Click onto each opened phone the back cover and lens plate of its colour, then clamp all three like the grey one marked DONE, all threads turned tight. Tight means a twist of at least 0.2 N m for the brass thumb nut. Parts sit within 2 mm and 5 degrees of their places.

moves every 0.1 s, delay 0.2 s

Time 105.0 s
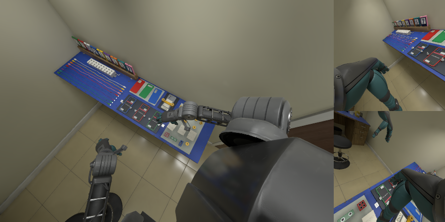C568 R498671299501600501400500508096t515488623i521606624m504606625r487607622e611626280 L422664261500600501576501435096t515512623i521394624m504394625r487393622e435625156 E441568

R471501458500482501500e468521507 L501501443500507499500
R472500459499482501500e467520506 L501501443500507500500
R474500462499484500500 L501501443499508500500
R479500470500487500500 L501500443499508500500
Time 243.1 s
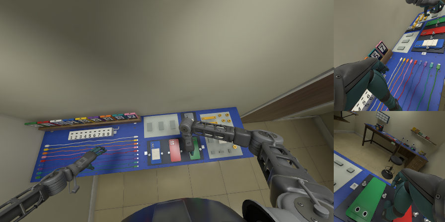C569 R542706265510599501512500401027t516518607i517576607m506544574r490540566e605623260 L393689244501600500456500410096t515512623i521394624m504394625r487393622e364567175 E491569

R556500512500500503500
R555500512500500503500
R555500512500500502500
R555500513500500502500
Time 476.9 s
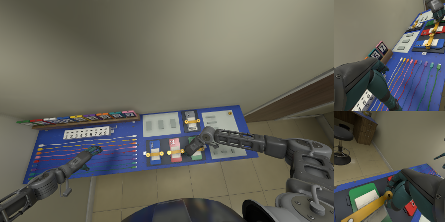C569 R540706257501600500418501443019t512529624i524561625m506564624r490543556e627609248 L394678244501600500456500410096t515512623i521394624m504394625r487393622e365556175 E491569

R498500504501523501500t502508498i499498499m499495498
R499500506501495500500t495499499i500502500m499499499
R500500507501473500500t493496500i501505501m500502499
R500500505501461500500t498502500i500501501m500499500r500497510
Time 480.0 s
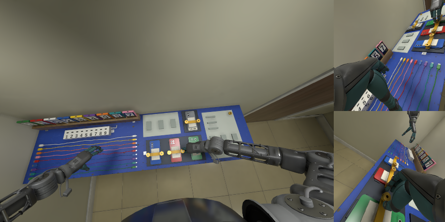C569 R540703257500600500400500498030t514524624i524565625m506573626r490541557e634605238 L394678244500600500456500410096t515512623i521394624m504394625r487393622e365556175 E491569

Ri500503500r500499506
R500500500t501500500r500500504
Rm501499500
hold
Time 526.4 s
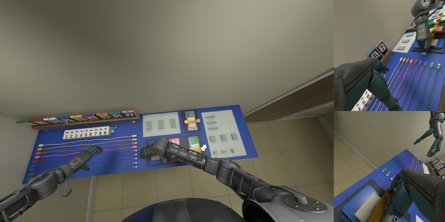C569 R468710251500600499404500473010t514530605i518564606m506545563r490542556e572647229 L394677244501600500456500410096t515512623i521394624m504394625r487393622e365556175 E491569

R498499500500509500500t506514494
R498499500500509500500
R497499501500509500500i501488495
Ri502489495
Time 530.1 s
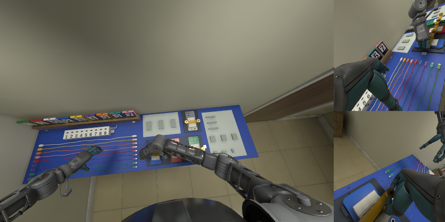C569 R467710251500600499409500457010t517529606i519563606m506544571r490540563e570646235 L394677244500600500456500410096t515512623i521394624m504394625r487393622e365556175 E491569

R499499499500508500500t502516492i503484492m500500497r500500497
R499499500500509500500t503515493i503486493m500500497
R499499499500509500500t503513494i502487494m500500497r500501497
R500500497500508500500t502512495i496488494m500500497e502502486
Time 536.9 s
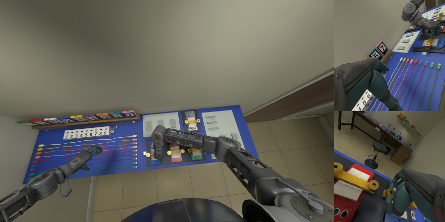C569 R490710252499600499490499400010t517530606i519565607m506544567r490540560e570638255 L394678244500600500456500410096t515512623i521394624m504394625r487393622e365556175 E491569

R500500499501509500500i503483491r500501498
R500501499501509500500t503517492i502484491m500501498
R501501499500508500500t502516492i500485492r500501499
R499500499500508500500t503515493i503486493
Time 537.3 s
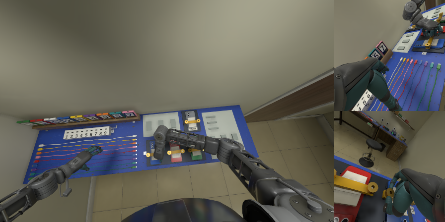C569 R491710252500600499479499402010t517529606i518565607m506544564r490542557e573639253 L394678244500600500456500410096t515512623i521394624m504394625r487393622e365556175 E491569

R501501499500509500500t502515493i501487493
R500501499501509500500i501487493
R499501499501509500500t503514494
R499501499501509500500
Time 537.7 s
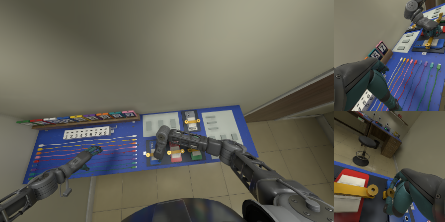C569 R491710252499600499467499406011t516529606i519565607m506545563r490543556e576640251 L394678244501600500456500410096t515512623i521394624m504394625r487393622e365556175 E491569

R499500500500508500500
R499500500500505500500
hold
hold
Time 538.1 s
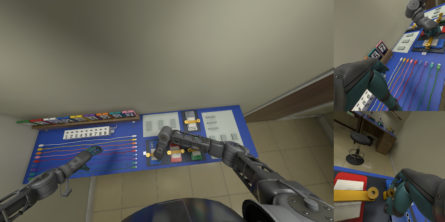C569 R491710252500600499457499409011t515529606i518565607m506545563r490543556e579640249 L394678244501600500456500410096t515512623i521394624m504394625r487393622e365556175 E491569

R498500500501504500500
R498500500501508500500t505515493
R498500500500509500500
R498500500500509500500
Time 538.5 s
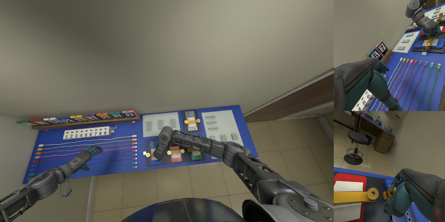C569 R491710252500600499454499411011t515529606i518565607m506545563r490543556e579640248 L394678244501600500456500410096t515512623i521394624m504394625r487393622e365556175 E491569

R498500500501509500500
R498500500501509500500
R498500500500509500500
R498500500500509500500
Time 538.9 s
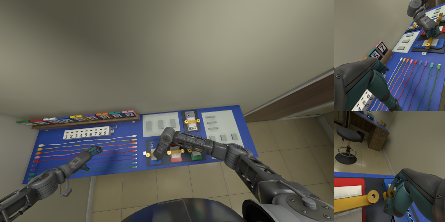C569 R491710252500600499444499417011t515529606i518565607m506545563r490543556e582641246 L394678244501600500456500410096t515512623i521394624m504394625r487393622e365556175 E491569

R498500500501510500500
R499500500501510500500
R499500499500509500500
R499500499500509500500
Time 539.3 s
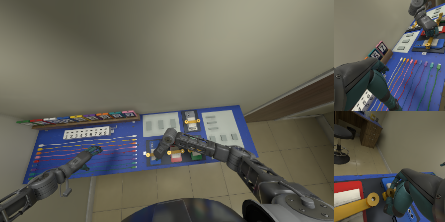C569 R491710253499600500434499425011t515529606i518564607m506545563r490543556e584641244 L394678244501600500456500410096t515512623i521394624m504394625r487393622e365556175 E491569

R499500499500509500500
R499500498500508500500t506514494i502488494
R500500497500505500500
hold
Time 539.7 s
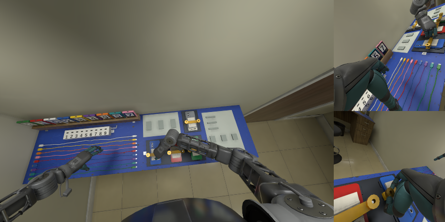C569 R490710253499600500426499433010t515530606i518564607m506545563r490543556e587642241 L394678244500600500456500410096t515512623i521394624m504394625r487393622e365556175 E491569

hold
Rt503507498i501494498
Rt499500500i500499500
Rt500498500i500502500
Rt500496499i500504499
Rt501493500i499507500m500499503r500499502
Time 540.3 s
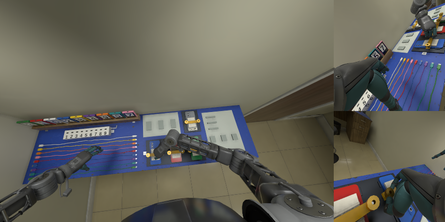C569 R490710253499600500424499435011t515529606i518565607m506545563r490543556e587642240 L394678244500600500456500410096t515512623i521394624m504394625r487393622e365556175 E491569

R500500498t502492500i499507500m500499507r500499505
Rt502493501i499504501m500498507r500499506
Rt501498500m500499507r500499506
R501500500500492500500t500501500m500500505r500499505
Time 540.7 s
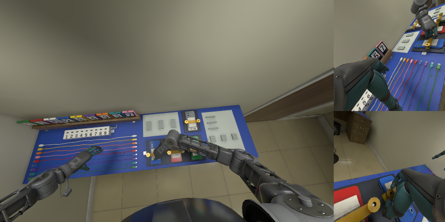C569 R490710252499600500424499435022t516521606i517572607m506544567r490542559e587642240 L394678244500600500456500410096t515512623i521394624m504394625r487393622e365556175 E491569

R501500500500476500500r500499504
R500500500501464500500m500501502
R499500501501460500500
R500500499500459500500
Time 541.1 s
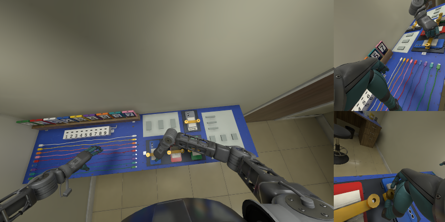C569 R491710252499600500440499420022t516521606i517572608m506543573r490540565e585641243 L394678244500600500456500410096t515512623i521394624m504394625r487393622e365556175 E491569

R501500500500459500500
R501500500500468500500
R500500500500484499500
hold
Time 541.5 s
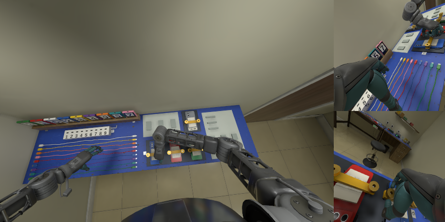C569 R491710252499600500494500400022t516521606i517572608m506544574r490540566e572638254 L394678244500600500456500410096t515512623i521394624m504394625r487393622e365556175 E491569

hold
hold
R500500499t500502500i500498500
Rt501507499i501493498m500500498r500500498
R500500499t501510500i500495500m500500501r500500501
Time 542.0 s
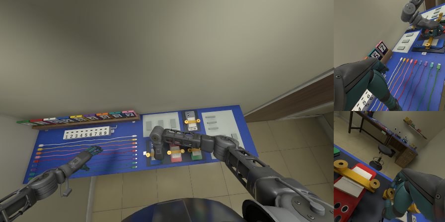C569 R491710252500600500502500400022t516521606i517572608m506544574r490540566e568638256 L394678244500600500456500410096t515512623i521394624m504394625r487393622e365556175 E491569

Ri500495500m500500501r500500501
Rt500499501i500496501
Rt500494500i501495500
R500500498t500505497i501492496m500500498r500500498
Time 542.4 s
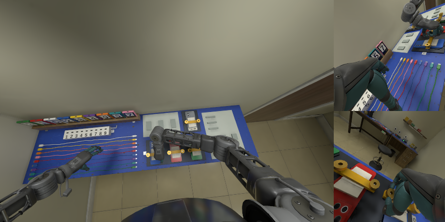C569 R491710252500600500502500400013t517527607i517567607m506544574r490540566e568638256 L394678244500600500456500410096t515512623i521394624m504394625r487393622e365556175 E491569

Rt502517492i503486491m500500497r500500497
Rt502524489i504481487m500500497
Rt502521491i504482489m500500497r500500497
R500499499499503500500t503521491i504480489m500500497r500500497
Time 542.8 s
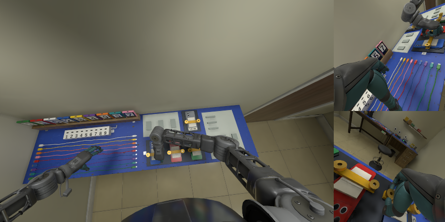C569 R491710252500600500502500400012t517527606i518563607m506544573r490540565e568638256 L394678244500600500456500410096t515512623i521394624m504394625r487393622e365556175 E491569

R500499499499507500500t502519492i503482491m500500497
R500499499500508500500t502517492i503483492m500500497r500500497
R500500499500508500500t502515493i502485492m500500497
R500500499500508500500t502513494i500487493m500500497r500501497
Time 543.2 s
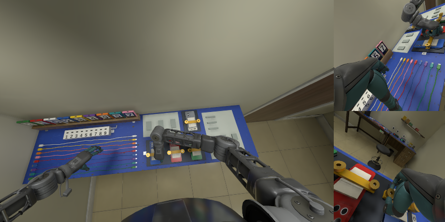C569 R491710252500600499497499400010t517528606i518563607m506544569r490540561e569638255 L394678244501600500456500410096t515512623i521394624m504394625r487393622e365556175 E491569

R501500499500508500500t502511495i500488494m500500497r500501497
R499500499500508500500t503510495i502489495m500500497
R499500499500509500500t504509496i502490496m500501498r500501498
R499500499500509500500t504508496m500501498
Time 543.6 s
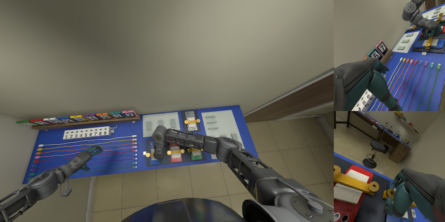C569 R491710252500600499486499401010t515529607i518563607m506544565r490541558e572639254 L394678244501600500456500410096t515512623i521394624m504394625r487393622e365556175 E491569

R499500498500509500500i501491496r500502499
R500500499500509500500t504507496
R500501499500509500500
R500501499500509500500
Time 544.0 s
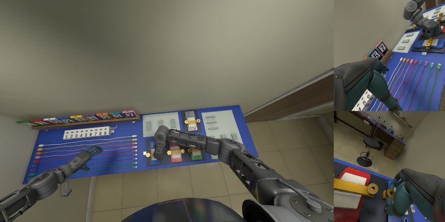C569 R490710252500600500474500403011t515528607i518563608m506545563r490543556e575639252 L394678244501600500456500410096t515512623i521394624m504394625r487393622e365556175 E491569

R501501498500508500500i502490495
R502500498500505500500t504508496
hold
hold
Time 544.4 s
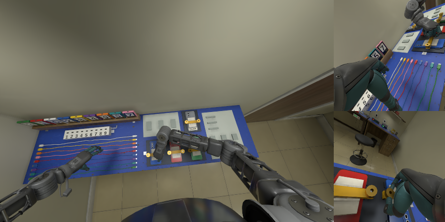C569 R490710252499600500463499407011t515528607i518563608m506545563r490544556e577640250 L394677244500600500456500410096t515512623i521394624m504394625r487393622e365556175 E491569

Rt502504498i500495498
Rt500500499i500499500
Rt500498500i500502500
Rt500495501i500504500
Rt501492499i499509499m500499503r500499502
Rt502492499m500499507r500499505
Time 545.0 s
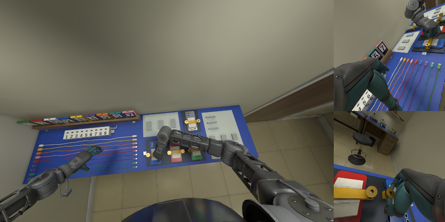C569 R490710252500600499461499408013t514527607i518564608m506545563r490544556e578640250 L394678244500600500456500410096t515512623i521394624m504394625r487393622e365556175 E491569

Rt502496499i499505500m500499509r500499505
Rt502500500i500501500m500499507r500499505
R500497500t501502500m500500505r500499505
R500490500r500499504
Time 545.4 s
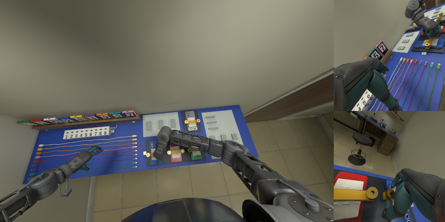C569 R490710252500600499461499408024t516519606i517573607m506544569r490542560e578640250 L394678244500600500456500410096t515512623i521394624m504394625r487393622e365556175 E491569

R503487501500498500500r500499503
R507489501500495500500m500500501r500499502
R512494501500491500500
R518497502500487500500
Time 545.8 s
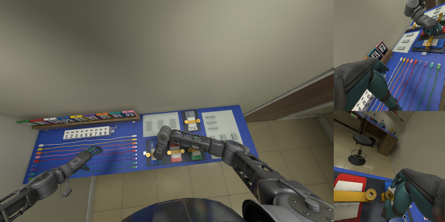C569 R491707252500600500462499407023t517521606i517573607m506543574r490541565e579639250 L394678244500600500456500410096t515512623i521394624m504394625r487393622e365556175 E491569

R521498503500484500500
R521498502500484500500
R517501502500486500500
R513506501500490500500
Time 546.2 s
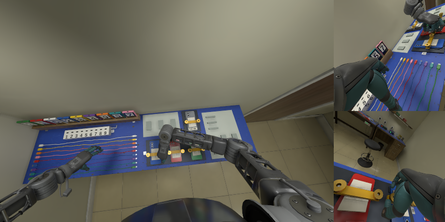C569 R498705252500600500479500402022t517521606i517573607m506543574r490540566e582637253 L394678244501600500456500410096t515512623i521394624m504394625r487393622e365556175 E491569

R508511500500494500500
R504514500
R500511500
R499506500
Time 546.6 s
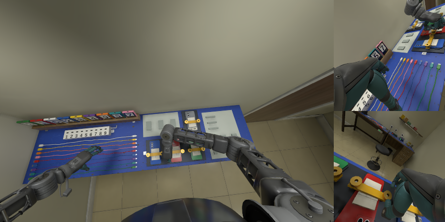C569 R503707253499600500494500400022t517521606i517573607m506543574r490540566e583636255 L394678244500600500456500410096t515512623i521394624m504394625r487393622e365556175 E491569

hold
hold
hold
Rt500502500i500498500
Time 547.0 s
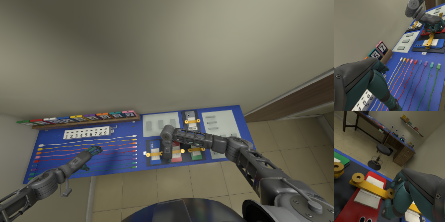C569 R503710253499600500495500400022t517521606i517573607m506543574r490540566e582637254 L394678244500600500456500410096t515512623i521394624m504394625r487393622e365556175 E491569

Rt501508498i501493498m500500498r500500498
R501500500t500503499i500497499m499500500r500500499
Rt500509498i501492498m500500498r500500498
Rt500499501i500499501m500500501r500500501
Rt501504499i501495499m500500498r500500499
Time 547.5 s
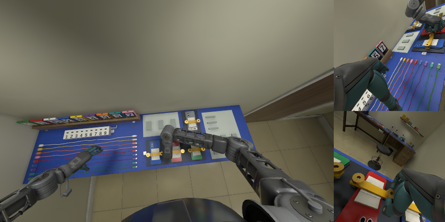C569 R504710253499600500495500400015t517525605i517568606m506543573r490540565e582637254 L394678244500600500456500410096t515512623i521394624m504394625r487393622e365556175 E491569

Rt501510497i502491496m500500497r500500497
Rt502519492i503483491r500500497
R500501499500502500500t502521491i503482490m500500497r500500497
R500501499500505500500t503524488i504478488m500500497r500500497
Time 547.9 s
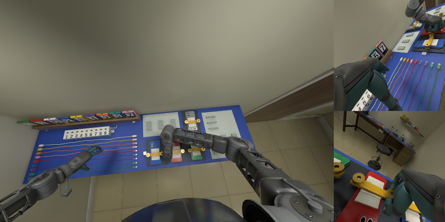C569 R504710253499600500495500400012t517527606i518565606m506543571r490540563e582637254 L394678244500600500456500410096t515512623i521394624m504394625r487393622e365556175 E491569

R500501499500507500500t503524489m500500497
R501501499499508499500t502523489i501479489m500500497r500501497
R500502499499508499500t503522489i502480489m500500497r500501497
R500502499500508500500t504520490i502482490m500500497
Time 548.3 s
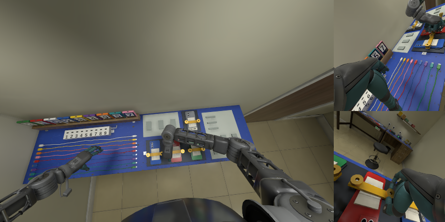C569 R504710253499600500487500401011t516528607i520564607m506543567r490540559e584637253 L394678244501600500456500410096t515512623i521394624m504394625r487393622e365556175 E491569

R499502500501509501500t504519491i503483491m500501498r500501498
R499502500500509500500t503518492i503484492m500501498
R499501500500509500500t503517492i503485493r500501499
R499501500500509500500t503516492m500501499
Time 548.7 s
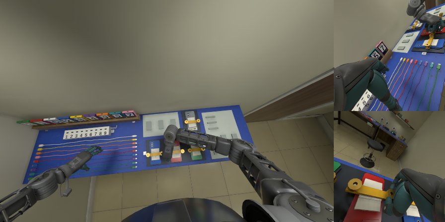C569 R504710253499600500476499403011t516528606i518564607m506544564r490542556e586637252 L394678244501600500456500410096t515512623i521394624m504394625r487393622e365556175 E491569

R499501500500509500500i503486493r500501500
R499501500500509500500t503515493
R499501500501509500500
R499501500501509500500t504515493i501486494
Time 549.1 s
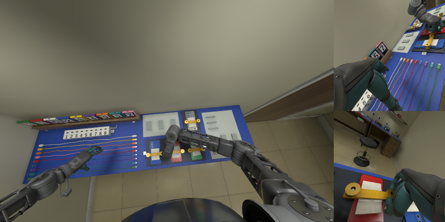C569 R504710253499600499465499406012t516528606i519564607m506545563r490543556e588637250 L394678244501600500456500410096t515512623i521394624m504394625r487393622e365556175 E491569

R499501500501507500500
hold
hold
R499501500500504499500
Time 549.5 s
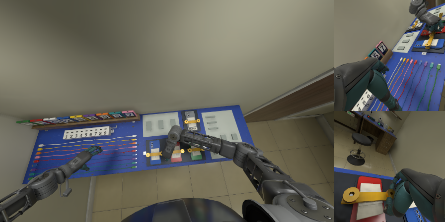C569 R504710253499600499456499410012t515528607i519564607m506545563r490543556e591637247 L394678244501600500456500410096t515512623i521394624m504394625r487393622e365556175 E491569

R498501500500508499500
R498502500501509500500
R499501500501509500500
R499501500501509500500t505514493i501487494
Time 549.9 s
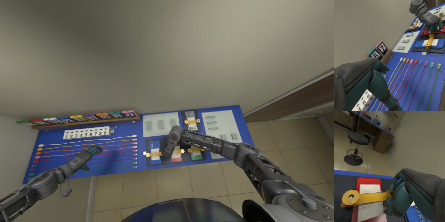C569 R504710253500600499450499413012t515528607i519564607m506545563r490543556e592638247 L394678244501600500456500410096t515512623i521394624m504394625r487393622e365556175 E491569

R498501501500509500500
R498501501500509500500
R498501501501510500500
R498501501501510500500
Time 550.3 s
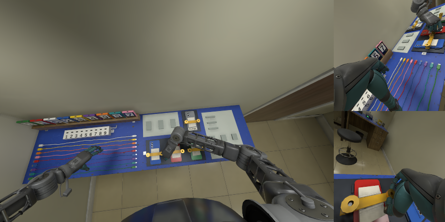C569 R504710253500600499441499419012t515528606i518564607m506545563r490543556e594638244 L394678244501600500456500410096t515512623i521394624m504394625r487393622e365556175 E491569

R498501501501509500500t507515493
R498501501501509500500
R498501501501510500500
R498501503501510500500
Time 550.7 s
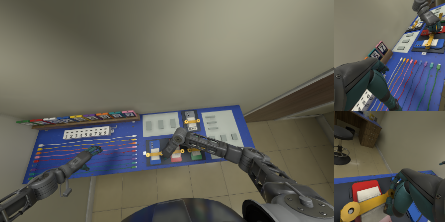C569 R504710253499600499432499427011t518528606i518564607m506545563r490543556e596638242 L394678244501600500456500410096t515512623i521394624m504394625r487393622e365556175 E491569

R498501503500509500500t501514494i502488495
hold
Rt499512495i502489495
R498500504501501499500t497511496i501490496
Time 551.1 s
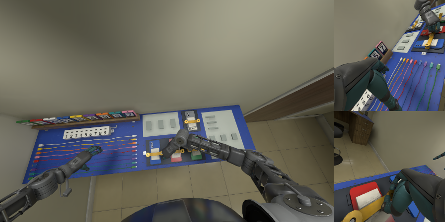C569 R504710253499600498424498436009t522530606i518563606m506545563r490543556e599638239 L394678244501600500456500410096t515512623i521394624m504394625r487393622e365556175 E491569

Rt497510496i501491496
Rt497509496
Rt498507497i501494497
Rt499502499i500498499
Rt500499500i500501500
Rt500497500i500503500
Rt499495500i499505500
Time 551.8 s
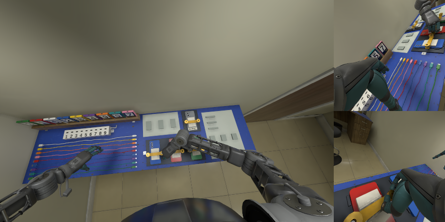C569 R504710253500600499423499436009t522530606i518563607m506545563r490543556e599638238 L394678244501600500456500410096t515512623i521394624m504394625r487393622e365556175 E491569

Rt496491502i499509501m500499505r500498504
R499500501t495491502i499507501m500499506r500499505
Rt495495500i499504501m500500506r500499505
R500500500500497500500t497500499m500500506r500499506
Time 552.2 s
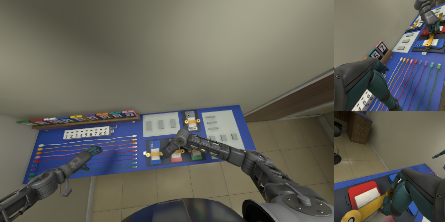C569 R504710253500600499423499437017t522524607i517569607m506545564r490543557e599638239 L394678244500600500456500410096t515512623i521394624m504394625r487393622e365556175 E491569

R500500500500483500500m500500505
R500500500501468500500m500499504r500499504
R499500500501460501500
R500500499500459500500t500501500m500500501
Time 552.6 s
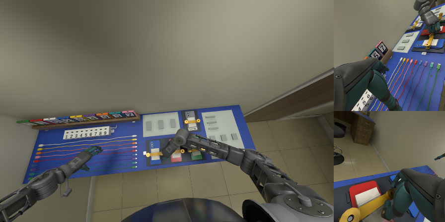C569 R504710253500600499429499429023t517520607i516573608m506544572r490541564e597638241 L394678244501600500456500410096t515512623i521394624m504394625r487393622e365556175 E491569

R501500499500459500500
R501500500500461500500
R501500500500475500500
hold
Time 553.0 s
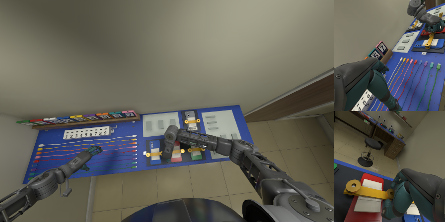C569 R504710253499600500481500402022t517521607i516573608m506544574r490540566e585637252 L394678244500600500456500410096t515512623i521394624m504394625r487393622e365556175 E491569

R501500500500499499500
hold
hold
hold
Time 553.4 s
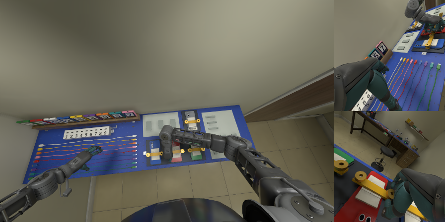C569 R504710253500600500503500400022t517521607i516573608m506544574r490540566e581636256 L394678244501600500456500410096t515512623i521394624m504394625r487393622e365556175 E491569

hold
R500501499t500502499i500498499
R499501499t500507498i501493498m500500498r500500498
Rt501510500i501490500m500500501r500499500
Rt501507498i501493498m500500499r500500499
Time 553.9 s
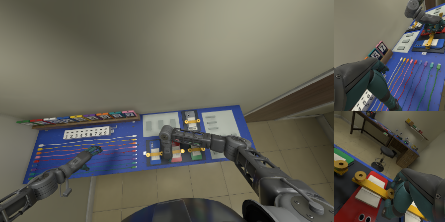C569 R504710253500600500503500400022t517522607i517572608m506544574r490540566e580636256 L394678244500600500456500410096t515512623i521394624m504394625r487393622e365556175 E491569

Rt501514495i502488494m500500497r500500498
Rt502521490i504483489r500500497
Rm500500497r500500497
Rt503523489i503480489m500500497r500500497
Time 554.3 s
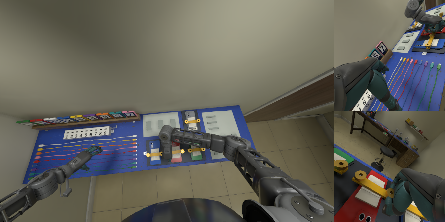C569 R504710253500600500503500400011t517528606i518565606m506544572r490540564e580636256 L394678244500600500456500410096t515512623i521394624m504394625r487393622e365556175 E491569

R500499497499503500500i498481490m500500497r500500497
R499499496499506500500t504520490i497483491m500500497
R496499497500508501500t506518491i502484492m500500497r500501497
R495499497500509501500t506517492i502487494m500500497
